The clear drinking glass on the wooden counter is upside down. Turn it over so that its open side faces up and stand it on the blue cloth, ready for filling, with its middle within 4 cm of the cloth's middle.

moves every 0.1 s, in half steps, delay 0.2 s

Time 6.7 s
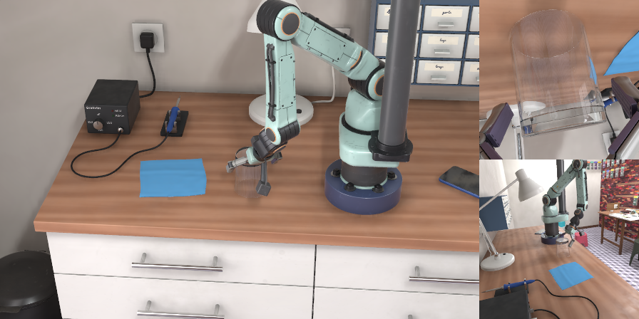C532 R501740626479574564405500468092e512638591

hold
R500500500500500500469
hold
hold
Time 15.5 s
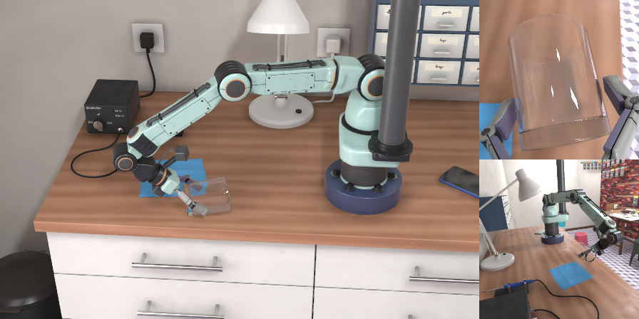C532 R474745604576564514519500402092e492676607

hold
R502500501498500509500
R502500501495500522500
R502500501493500541500
R503502500490500556500
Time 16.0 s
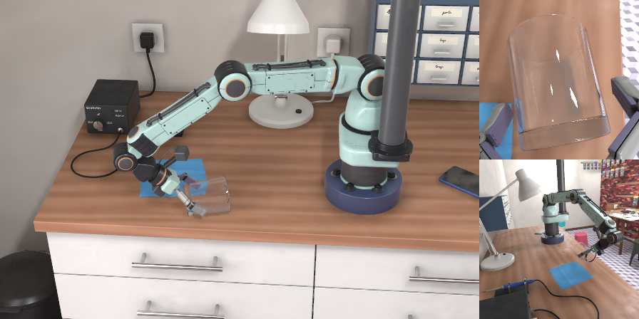C532 R474745604574566514519500402092e492672607

R504502501487500567500
R504500501484500573500
R504500501485500575500
R504500501485500575500
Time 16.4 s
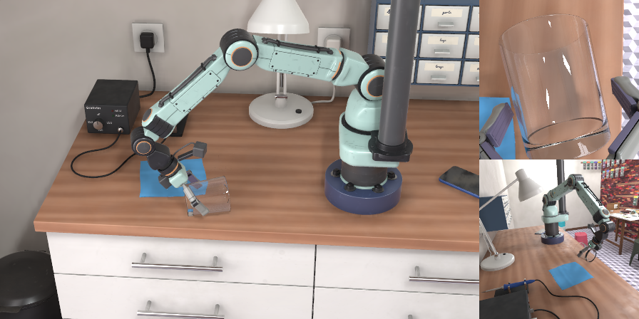C532 R475746604548587509519500402092e498650608

R504500501486500577500
R504500501486500577500
R504498501483500577500
R504498501483500577500
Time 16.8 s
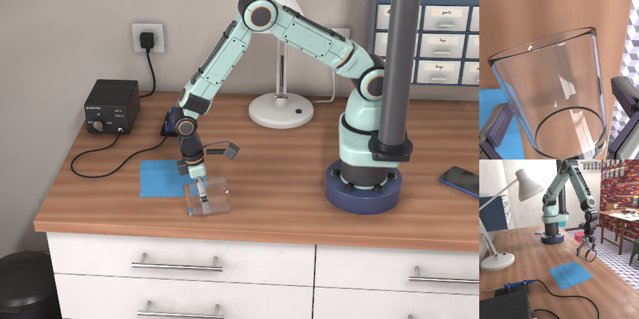C532 R475746604504600501519500402092e507636610

R504498501485500575500
R504496501486500571500
R504496501489500558500
R502496501490500546471
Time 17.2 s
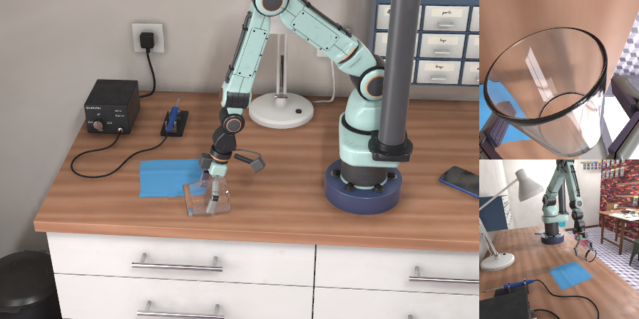C532 R476746605460591492519500402092e508634611

R500498500494500529500
R500498500
hold
hold
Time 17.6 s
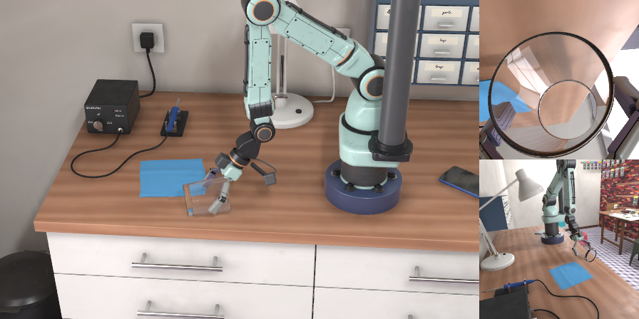C532 R477745605438578488519500402079e505638612

hold
hold
R498488499
R500472500
R500456500
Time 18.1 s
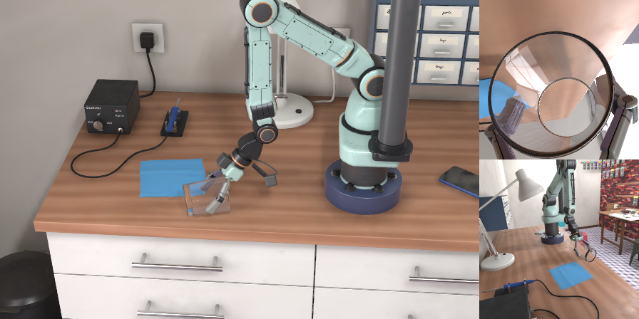C532 R477745605438577488519500402074e505638612

R500448500
R500458500
hold
hold
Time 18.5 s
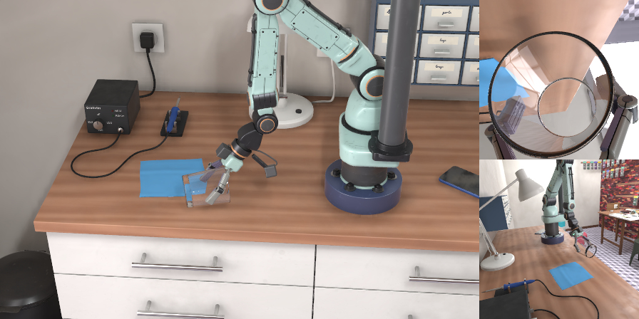C532 R477737605438577488519500402074e511631612

hold
hold
R494498508514486499500
R488496518529472496500
R479494532550450492500
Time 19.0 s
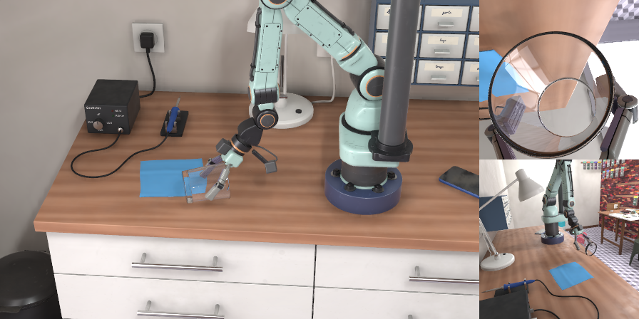C532 R477737605438578488521502402074e512630613

R473494542566436489500
R469492547574426489500
R468492551580422488500
R466490550581420486500
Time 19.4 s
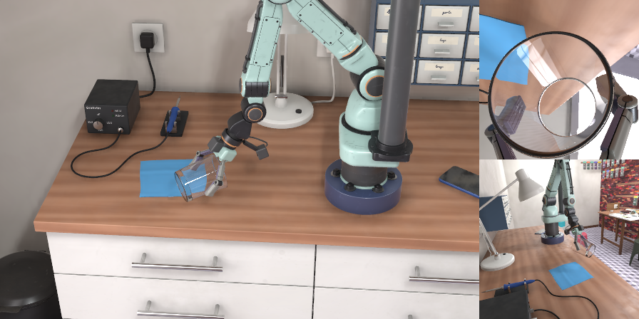C532 R472736611446584497553531421074e515627614

R465490552581420486500
R466490550581420486500
R468492551581420486500
R466492550583418488500
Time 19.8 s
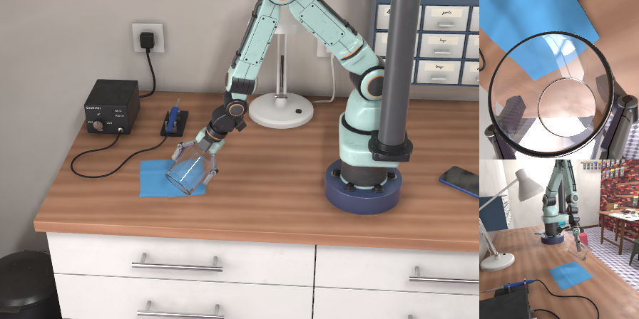C532 R467735620451586514583551476074e515628611

R466492550583418488500
R466494550581420486500
R466498550581420486500
R466510547578422487500
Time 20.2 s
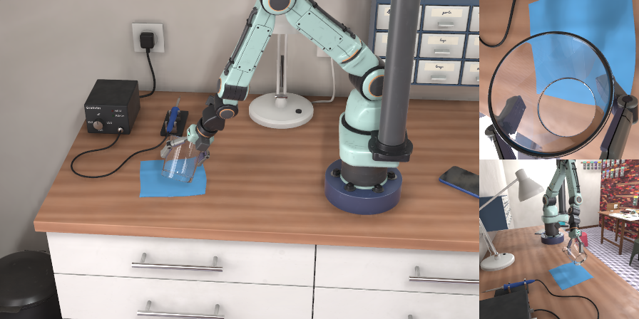C532 R461733629447579530582539542074e512631606

R469522544573428487500
R479534532553448492500
R489538520532468495500
R495532506
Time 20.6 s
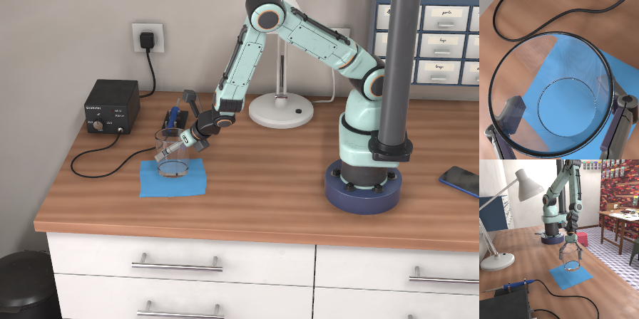C532 R455737637438569538556505582074e506640603

R499520502
R500510500
hold
hold
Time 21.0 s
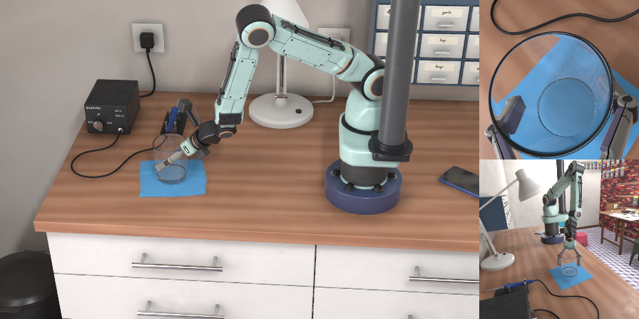C532 R455741638436567538551500586074e503645602

hold
hold
R500502500
R500506500
R500510500
R500498500
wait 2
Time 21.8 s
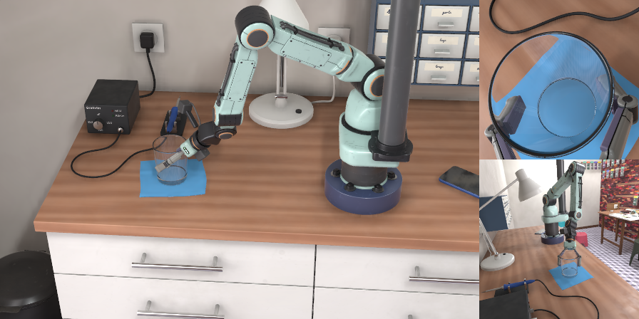C532 R455742638436567538551500586074e503645602

hold
hold
hold
R501500498500500500518
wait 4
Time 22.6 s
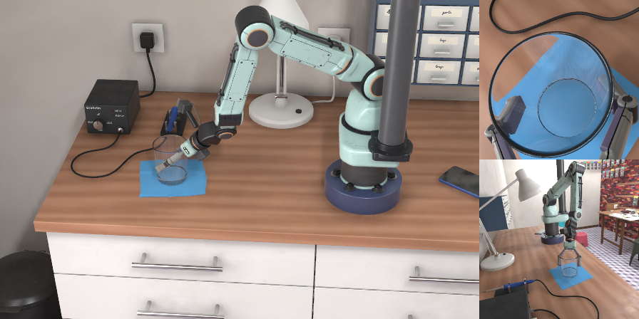C532 R455742638436567538551500586077e503645602

hold
R504496498
R512486495
R527468486
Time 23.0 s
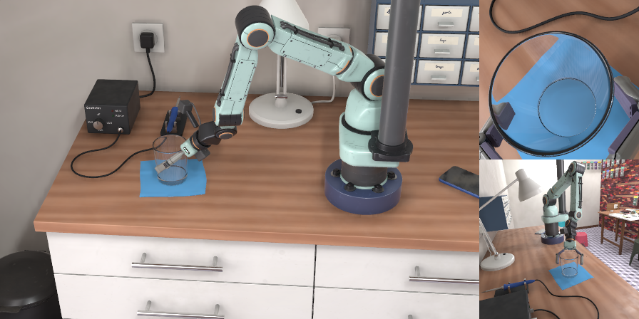C532 R455742638436567538551500586092e503645602

R544444474
R556424466
R560410464
R554412469
